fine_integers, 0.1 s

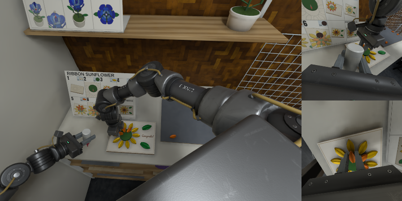R 509 -42 44, 0 -1 -100, 84 -54 0, 20. L 523 88 132, 35 -84 -42, -92 -38 0, 36. Base. Head -29 51. Camera 116 -37 776, 55 -31 -78, -49 -87 0
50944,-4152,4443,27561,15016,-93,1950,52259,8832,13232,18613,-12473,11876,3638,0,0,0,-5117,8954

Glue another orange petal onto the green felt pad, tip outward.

50998,-4172,3620,27555,15010,-59,1050,52262,8822,13247,18613,-12475,11876,2700,1,-7,-5,-5091,8952
